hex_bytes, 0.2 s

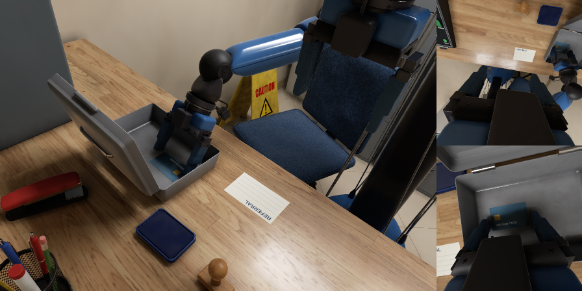R -63 511 512, -38 84 -39, -72 0 69, 94. L 169 214 331, 0 100 0, -73 0 69, 94. Camera 533, 5 67 74, 100 -7 0

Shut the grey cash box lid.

8538037877EE81785A000800800800800800800000
